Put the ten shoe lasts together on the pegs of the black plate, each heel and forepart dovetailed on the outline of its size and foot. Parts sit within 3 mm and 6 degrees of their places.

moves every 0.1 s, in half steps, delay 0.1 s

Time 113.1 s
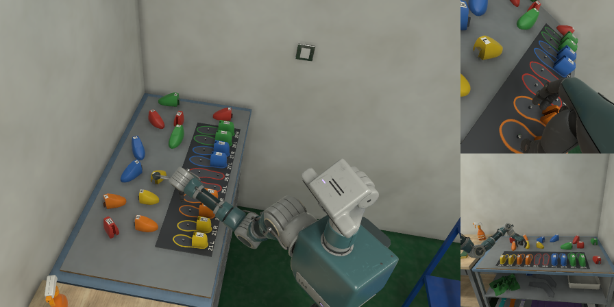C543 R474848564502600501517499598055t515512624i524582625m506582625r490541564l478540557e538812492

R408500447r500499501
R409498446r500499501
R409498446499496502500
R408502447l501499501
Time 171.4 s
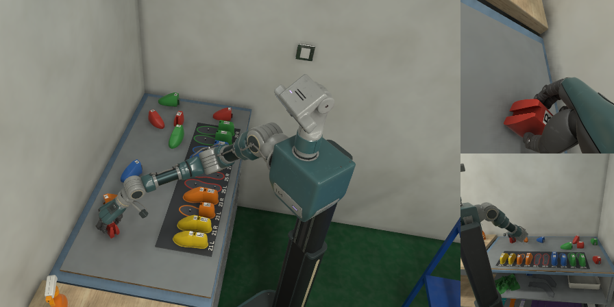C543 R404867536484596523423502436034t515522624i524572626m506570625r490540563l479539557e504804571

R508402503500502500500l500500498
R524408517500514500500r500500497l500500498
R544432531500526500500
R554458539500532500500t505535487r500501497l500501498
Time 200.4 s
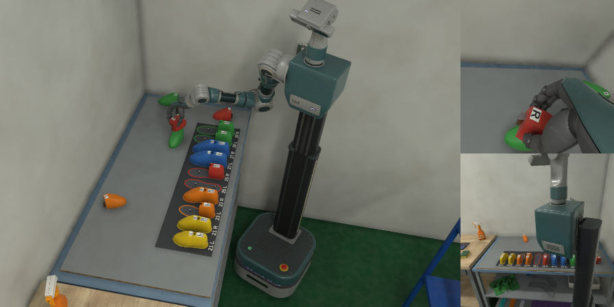C543 R457840671483596480424500565035t515521624i524568625m506573626r490542556l478542551e561815691

R525498467500462500500
R525498467501462498500
R524498468502464501500
R526498469502464501500
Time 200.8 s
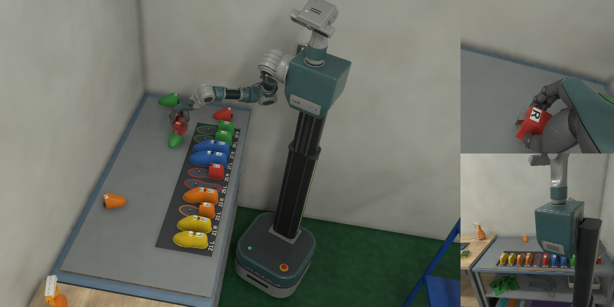C543 R462840664490597476409501541035t515521624i524568625m506573626r490542556l478542551e565810698

R527498467500464500500
R525498467500462500500
R524498468500462500500
R526498469500464500500
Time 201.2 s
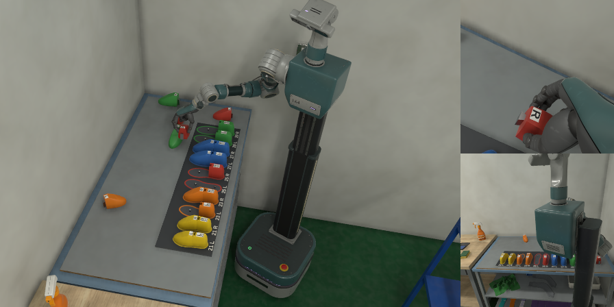C543 R468840657497597475401500514035t515521624i524568625m506573626r490542556l478542551e567805705

R526498469502464501500
R525498467502464501500
R525498467500464500500
R524500468501462498500
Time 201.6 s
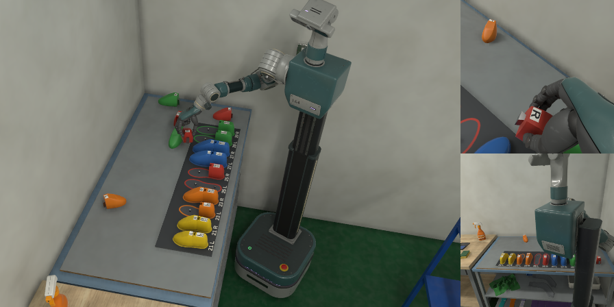C543 R473840651504597476401500486035t515521624i524568625m506573626r490542556l478542551e564798712

R524500468503462499500
R525498467502464501500e464464527
R525498467500464500500e467472520
R524498468500464500500e470480512
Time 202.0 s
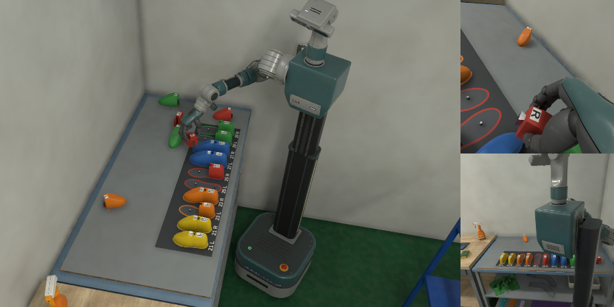C543 R478840644511597479409501459035t515521624i524568625m506573626r490542556l478542551e558791718

R524498468500464500500e470488506
R524498468502462501500e476504496
R525500467501462503500e474504495
R525500467499464502500t504536487m499480492r500501500e464492500
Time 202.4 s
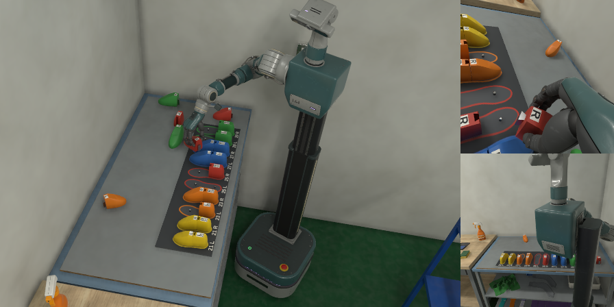C543 R484840638517597483424502435035t515521624i524568625m506573626r490542556l478542551e552789719

R524500468500464500500
R524500468502464501500
R522502468502464501500
R523504466502462501500
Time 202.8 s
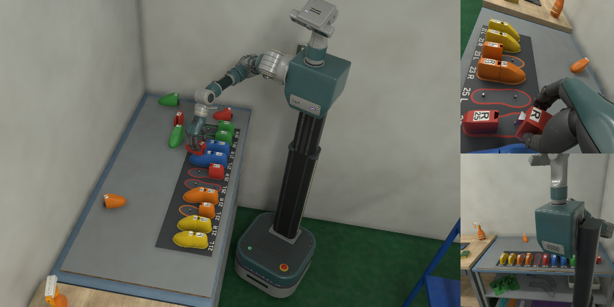C543 R489841631520597489445502417035t515521624i524568625m506572625r490543556l478542551e544787719

R525506467500462500500
R524510468499464502500
R520516475499472502500
R513520481500480500500
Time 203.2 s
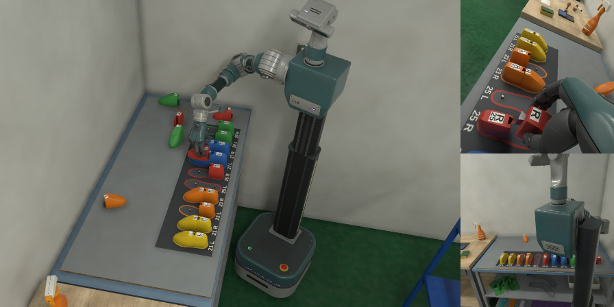C543 R494843624522597495471502404035t515521624i524568625m506572625r490543556l478542551e533785717

R508514490500490500500
hold
hold
hold
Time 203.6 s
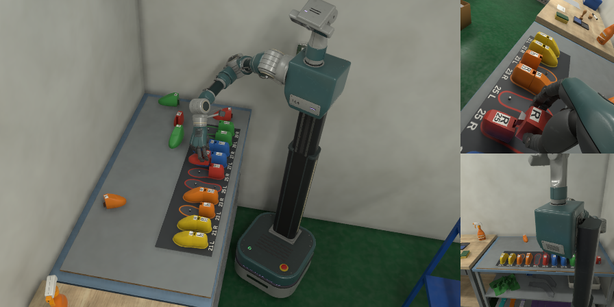C543 R495846622523597497480502402035t515521624i524568625m506572625r490543556l478542551e530786715

hold
hold
R503500499
hold
hold
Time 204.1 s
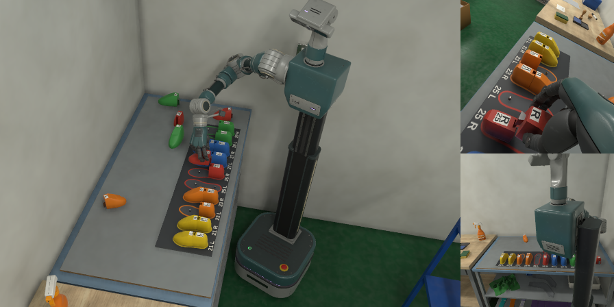C543 R495846622523597497480502402035t515521624i524568625m506572625r490543556l478542551e530786715

R503498499
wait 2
R503502499501498503500
R503508497503498503500
R501512496503498503500
R501512498
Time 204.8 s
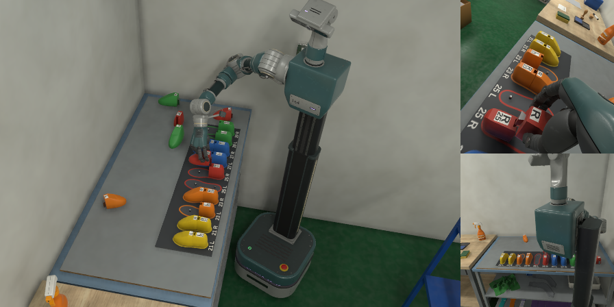C543 R495847622522598498480503402035t515521624i524568625m506572625r490543556l478542551e529786715

R503514499
R503514499
R503508499
hold
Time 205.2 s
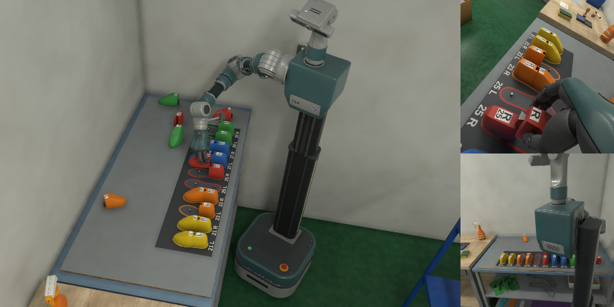C543 R495850622521598499481503402035t515521624i524568625m506572625r490543556l478542551e529787714

hold
R502516501
R502530501500498500500
R504538501500496500500
